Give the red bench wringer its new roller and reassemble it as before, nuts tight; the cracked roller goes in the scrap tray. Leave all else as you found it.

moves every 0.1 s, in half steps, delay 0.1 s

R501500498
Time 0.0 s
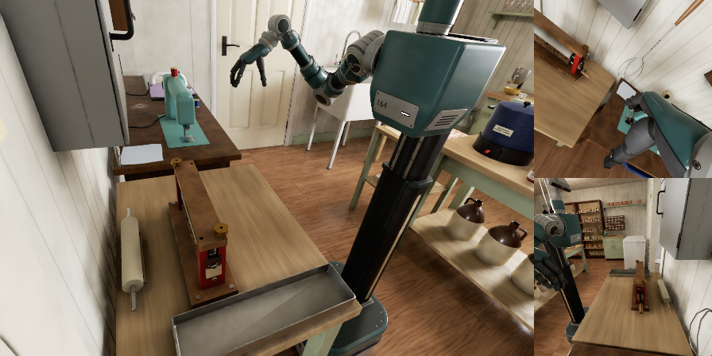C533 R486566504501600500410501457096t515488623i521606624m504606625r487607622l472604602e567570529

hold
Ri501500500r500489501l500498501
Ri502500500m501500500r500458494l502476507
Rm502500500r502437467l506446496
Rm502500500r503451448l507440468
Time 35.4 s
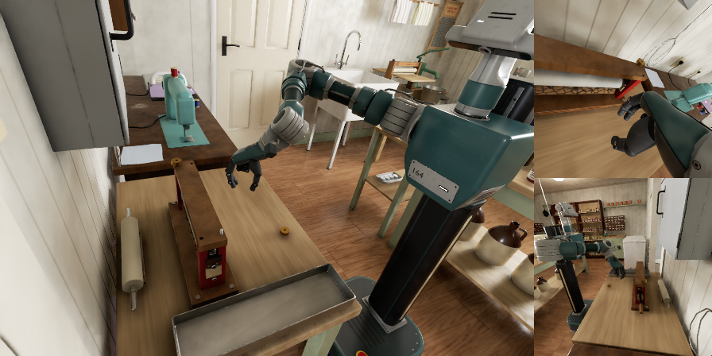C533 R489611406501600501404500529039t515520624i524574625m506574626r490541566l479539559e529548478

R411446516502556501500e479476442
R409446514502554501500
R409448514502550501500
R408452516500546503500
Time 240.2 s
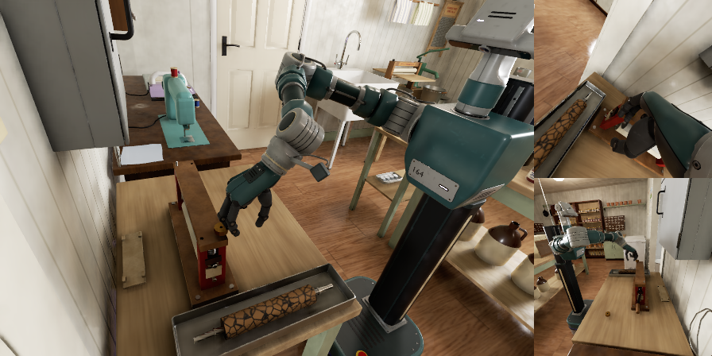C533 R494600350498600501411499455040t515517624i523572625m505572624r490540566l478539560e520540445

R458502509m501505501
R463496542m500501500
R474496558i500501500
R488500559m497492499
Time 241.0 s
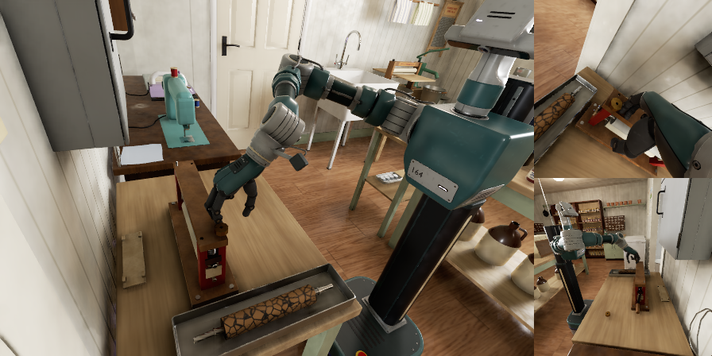C533 R487601362499600501411500455046t515517624i523579625m506576625r490540566l478539560e521542454

R543500440
R526502435i501502501
R503506442i501505501m502507502
R472508467m502510503
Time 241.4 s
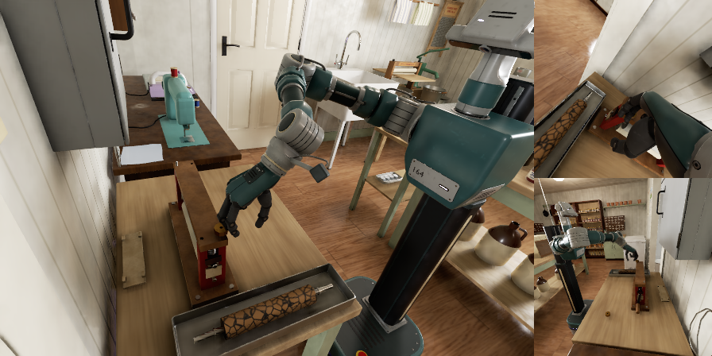C533 R493600350498600501411499455039t515517624i523572625m505570623r490540566l478539560e520541445

R460502507i501504500
R464496541i500502500m501502500e502502537
R476496559m499499500e506498552
R489498562m498493499
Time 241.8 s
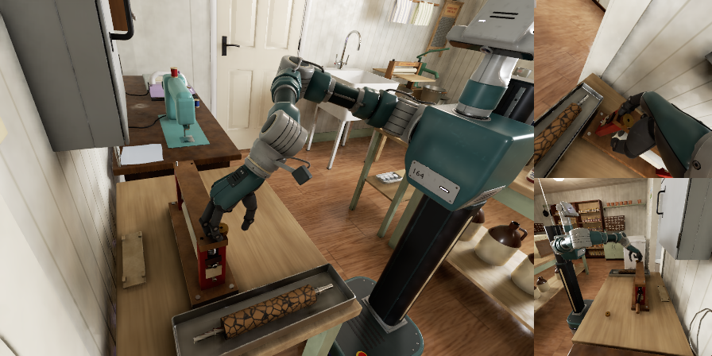C533 R485601352499600501412500453050t515517624i525579625m508585626r490540566l478539560e520542444

R511500548i498493500m498492499
R532500524i498487500m499497500
R546498489i499489499m500499500
R547498460i500493499
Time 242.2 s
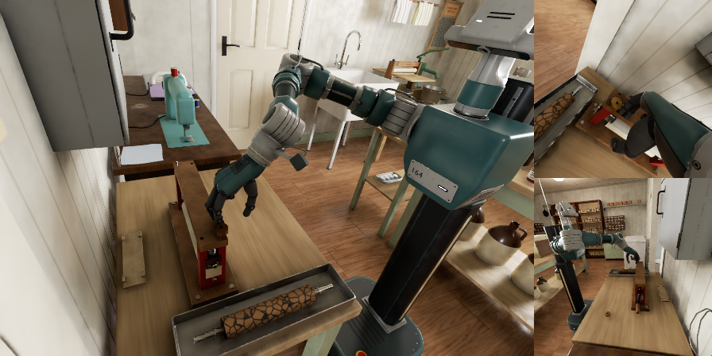C533 R487601362499600501411500455045t515517624i523577626m506576625r490540566l478539560e521542454

R541500438
R528502433i501502501
R506506439i501504501m502506502
R472510464501496498500i501504500m502509502
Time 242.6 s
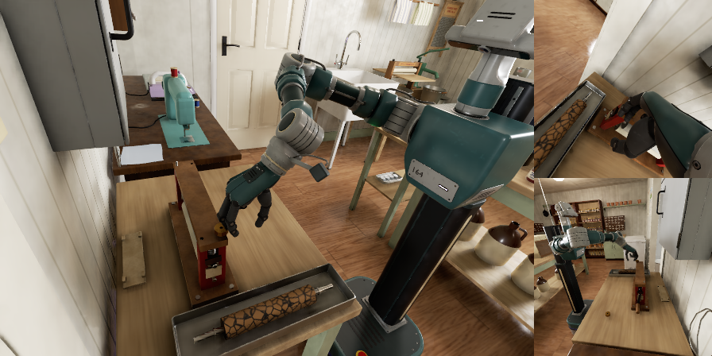C533 R493601350499600501411499455041t515517624i523573625m506573624r490540566l478539560e520541445

R457500508i500503500m501503500
R462496544
R474496561m499499500
R489498564m498493499
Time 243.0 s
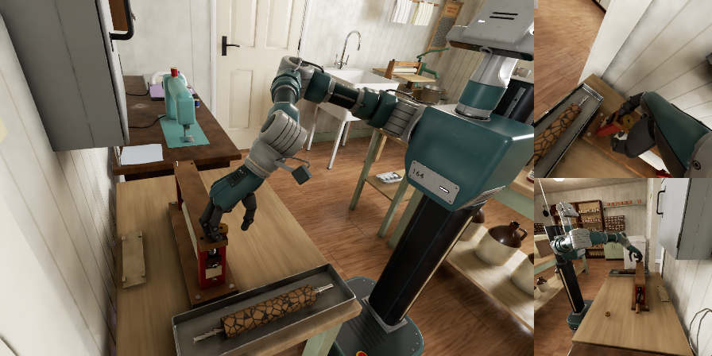C533 R485601352499600501412500453049t515517624i524578626m508584626r490540566l478539560e520543444

R511500548m499492499
R531500528i497487500
R546498492i499486499m499500500e500490493
R549498462m500501500e496488465
